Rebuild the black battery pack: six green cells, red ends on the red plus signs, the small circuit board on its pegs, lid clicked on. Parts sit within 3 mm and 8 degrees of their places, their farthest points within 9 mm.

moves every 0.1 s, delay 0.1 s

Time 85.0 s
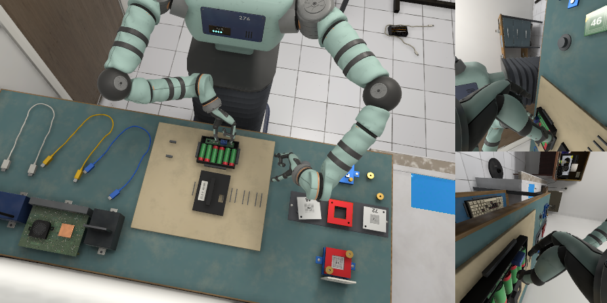C569 R502788370487566426599500483020t512517604i513562606m505537562e426719384 L544777342433574507482493402050t512503605i512418605m506463562e602702366

R487492459501501500500e493474501
R486496457e495480501
R487497457501501500500e497485501
R487498457e500488500
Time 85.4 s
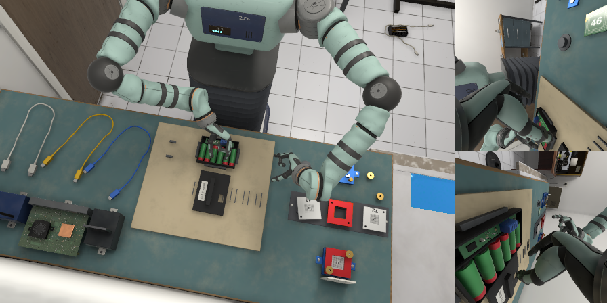C569 R497785353487567427598499482020t512517604i513562606m505537562e423708384 L544777342433574507482493402050t512503605i512418605m506463562e602702366

R488500459501501500500e503493499
R488502463e503499499
R491504472
R494507482
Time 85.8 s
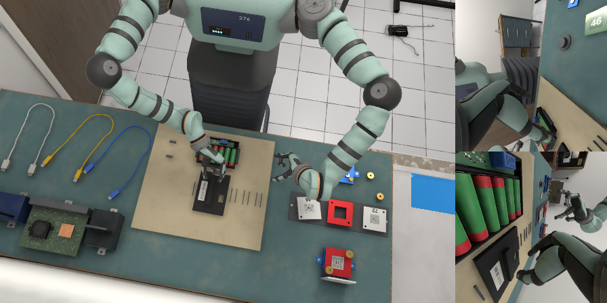C569 R493785334486568428598500481020t512517604i513562606m505537562e424704384 L544777342433574507482493402050t512503605i512418605m506463562e602702366

R497504491
R498500498
hold
hold
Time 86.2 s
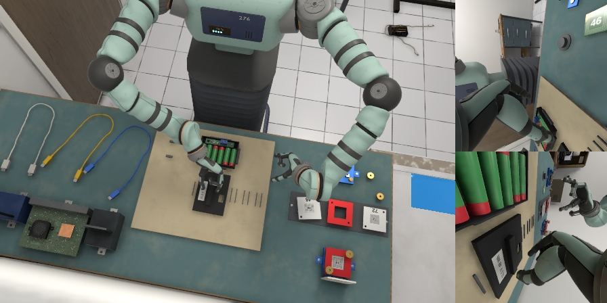C569 R491788328486568428598500481020t512517604i513562606m505537562e424706384 L544777342433574507482493402050t512503605i512418605m506463562e602702366

hold
hold
R500505501501500500500
R500512502
R500512502
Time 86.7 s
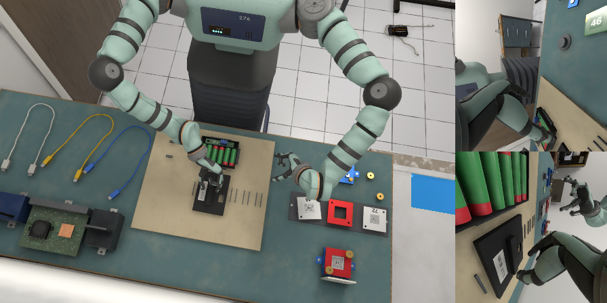C569 R491789328486568428598500481020t512517604i513562606m505537562e424707384 L544777342433574507482493402050t512503605i512418605m506463562e602702366

R500510501
R500507501
R500504502
hold
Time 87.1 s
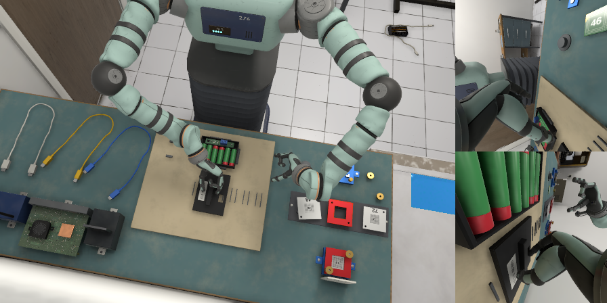C569 R491794328486568428598500481020t512517604i513562606m505537562e425712384 L544777342433574507482493402050t512503605i512418605m506463562e602702366

R499499501
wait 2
Rt500503500i500496500
Rt500505500i500494500
Ri500494500
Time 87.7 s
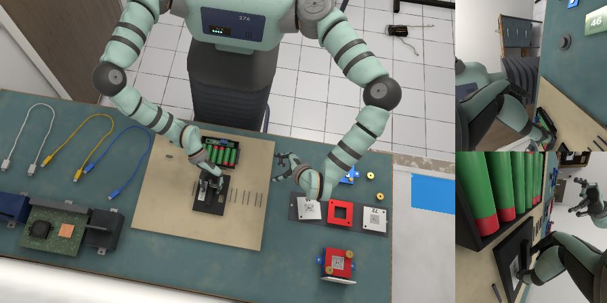C569 R491795328486568428598500481020t512517604i513562606m505537562e425713384 L544777342433574507482493402050t512503605i512418605m506463562e602702366

Rt500504500i500494500
Rt500504500i500494500
Rt500504500i500494500
R500499501t500504500i500493500
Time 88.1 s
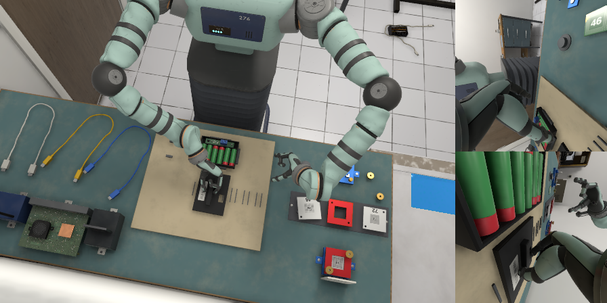C569 R491795328486568428598500481011t512522604i513555606m505537562e425713384 L544777342433574507482493402050t512503605i512418605m506463562e602702366

Rt500504500i501493500
Rt500502500
Rt501504499i501494498
Rt501509497i502490496m500500498
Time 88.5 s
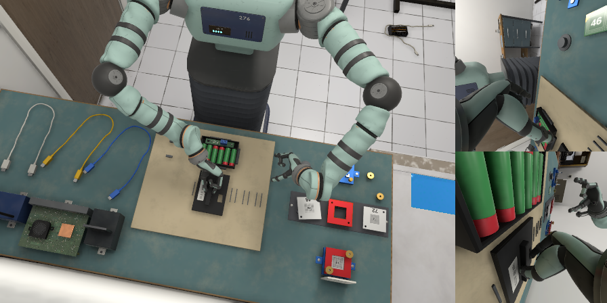C569 R491795328486568428598500481006t512525605i513550607m505537562e425713384 L544777342433574507482493402050t512503605i512418605m506463562e602702366

Rt501513496i502487495m500500497
R499496501i502488495
R499485502t501514496i502487495m500500497e502486498
R500474503500498500500m500500497
R500471507502492499500
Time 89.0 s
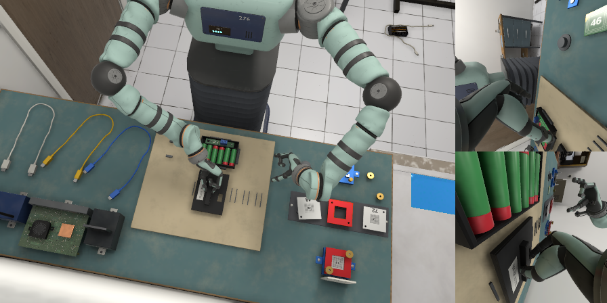C569 R491792328486568428598500481005t512525604i513548606m506537559e425710384 L544777342433574507482493402050t512503605i512418605m506463562e602702366

R500474511503487497500
R500482513504484497500t501513496m500500497
R500490513504482497500
R500495513504482498500
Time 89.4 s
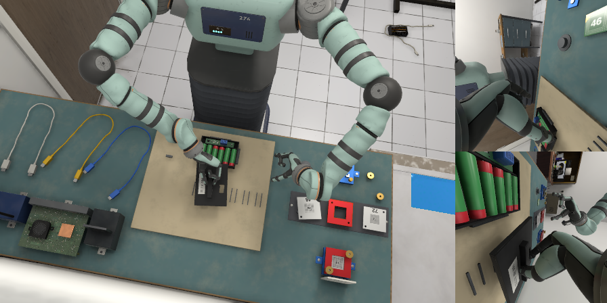C569 R492782332500572430600498498005t512525604i513548606m506537556e418702386 L544777342433574507482493402050t512503605i512418605m506463562e602702366

R499497513504482499500t502513496m500500498
R500497513503482498500
R500497513503482498500
R500497513503482499500
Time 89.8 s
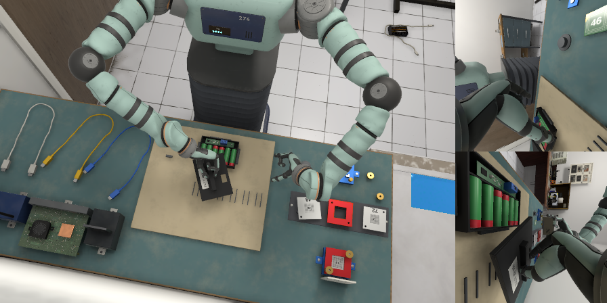C569 R493781338521575437597495525005t513525604i513548606m506537554e411706391 L544777342433574507482493402050t512503605i512418605m506463562e602702366

R501497513502482500500
R502498514501482500500
R501499514501482500500
R501499513500483500500
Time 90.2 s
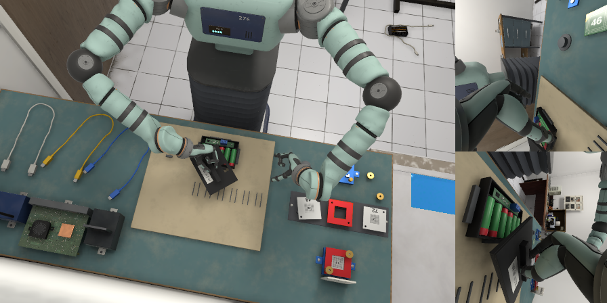C569 R493781344537577448586493551005t513525604i513548606m506537553e408711392 L544777342433574507482493402050t512503605i512418605m506463562e602702366

R502499513499483499500
R502499513499482499500
R502499513499482500500
R501501513498483499500
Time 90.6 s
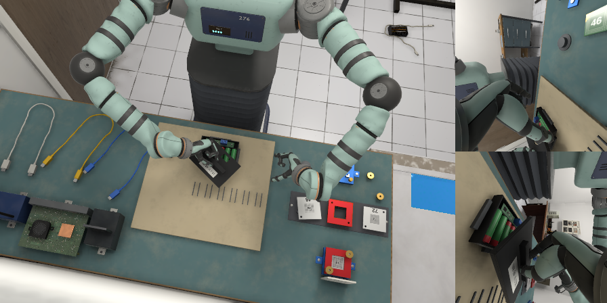C569 R494781350551576459569493572005t513525604i513548606m506537553e409714392 L544777342433574507482493402050t512503605i512418605m506463562e602702366

R501501513497483499500
R501501513496483498500
R501501513496483498500
R502503513497483498500
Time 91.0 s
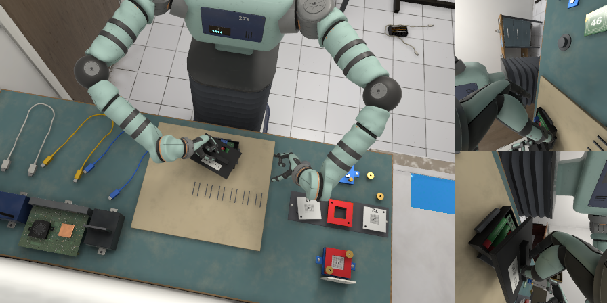C569 R495781355562573471547496588005t513525604i513548606m506537553e412715391 L544777342433574507482493402050t512503605i512418605m506463562e602702366

R502505512497483497500
R501509510497486497500
R501513509497489498500
R500508506499494499500
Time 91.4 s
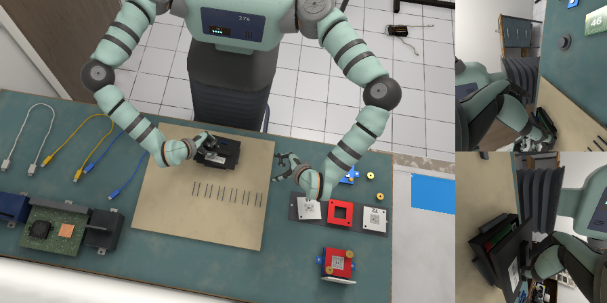C569 R496784361571569484524499597005t513525604i513548606m506537553e415718389 L544777342433574507482493402050t512503605i512418605m506463562e602702366

R500501502500498500500
R500499501
hold
hold
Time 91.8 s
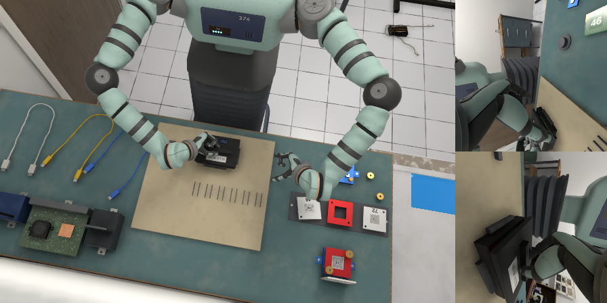C569 R496787362572568487518500598005t513525604i513548606m506537553e417720388 L544777342433574507482493402050t512503605i512418605m506463562e602702366

R500499503
R500500504500501500500
R500504503
R500507502
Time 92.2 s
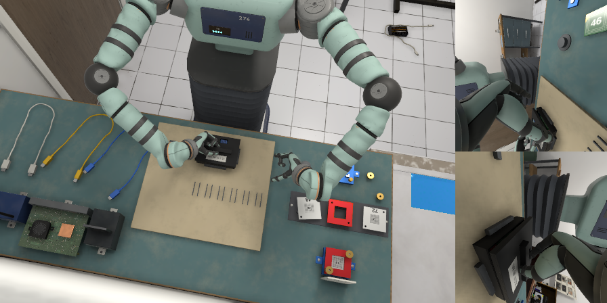C569 R496788362572568487519500598005t513525604i513548606m506537553e417720388 L544777342433574507482493402050t512503605i512418605m506463562e602702366

R500507502
R500504501
R499501501
hold
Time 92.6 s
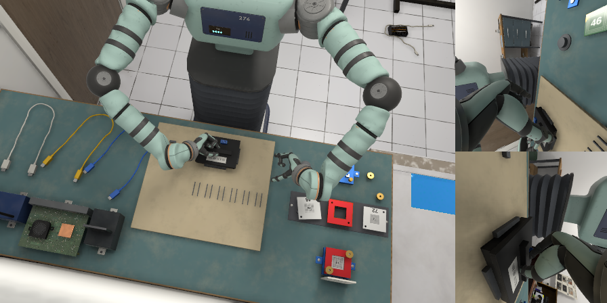C569 R496791363572568487519499598005t513525604i513548606m506537553e417723389 L544777342433574507482493402050t512503605i512418605m506463562e602702366

hold
R500502501
R500504501
R500506501
R500509501
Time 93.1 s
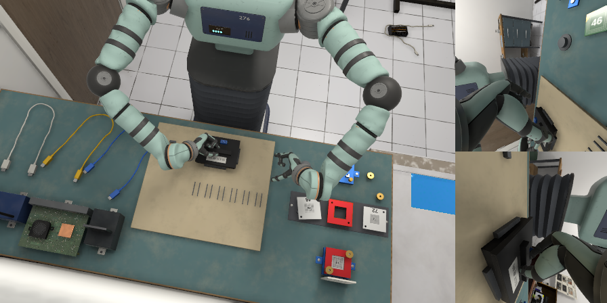C569 R496791363572568487519499598005t512525604i513548605m506537553e418723389 L544777342433574507482493402050t512503605i512418605m506463562e602702366

R500510501
R500511501
R499511501
hold
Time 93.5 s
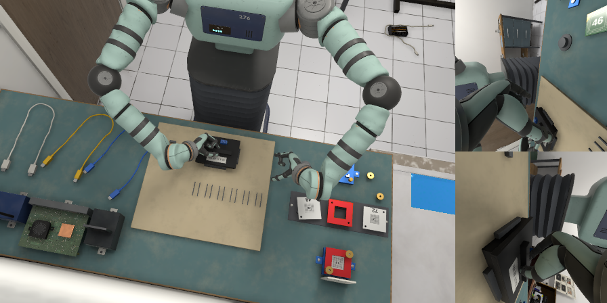C569 R496791363573567487519499598005t512525604i513548605m506537553e418724389 L544777343433574507482493402050t512503605i512418605m506463562e602702366

hold
R499505501t501507498i501494498
R499497501t501500500i500499500
R498485500t500499500i500501500
R494473500t500498500i500501500
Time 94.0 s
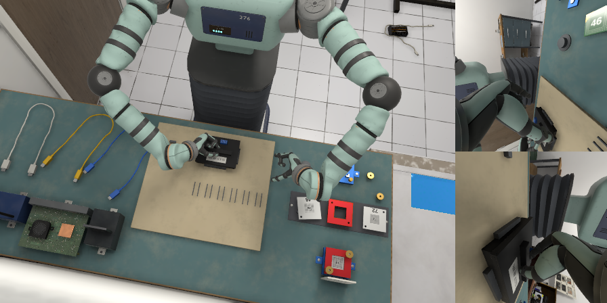C569 R496791363572568487519499598006t512525604i513549606m506537553e417723389 L544777342433574507482493402050t512503605i512418605m506463562e602702366

R482466501t499498500i500502499
R472466501t500493500i499510500m500499504
R473472500i499511500
R479481499t500497500m500498505
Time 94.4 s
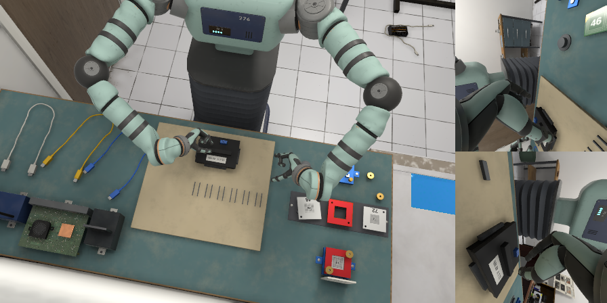C569 R489778362572568486519500598010t512522604i513551605m506537554e410714391 L544777342433574507482493402050t512503605i512418605m506463562e602702366

R489490499i500504500m500500505
R497496500m500501505
hold
hold
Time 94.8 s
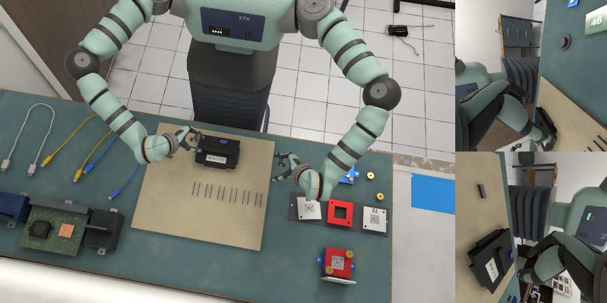C569 R483773361572568487519499598017t512519604i513560605m506536560e407710393 L544777342433574507482493402050t512503605i512418605m506463562e602702366

hold
hold
hold
hold
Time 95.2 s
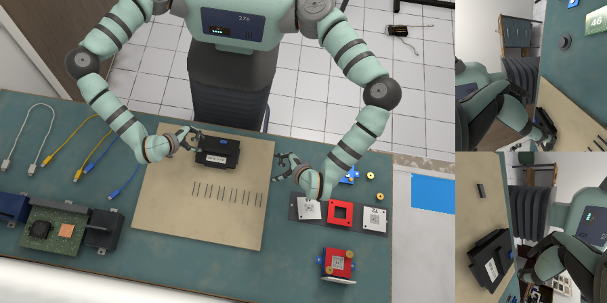C569 R483773361572568487519499598017t512519604i513560605m506537562e407710393 L544777342433574507482493402050t512503605i512418605m506463562e602702366

hold
hold
hold
hold
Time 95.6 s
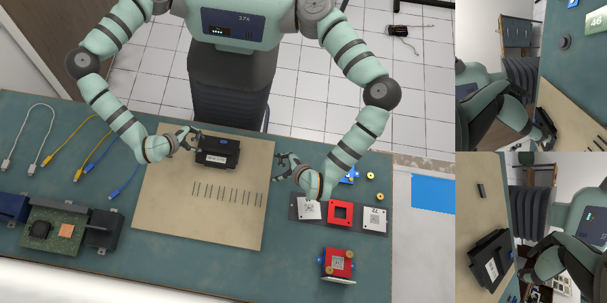C569 R483773361572568487519499598017t512519604i513560605m506537562e407710393 L544777342433574507482493402050t512503605i512418605m506463562e602702366

done
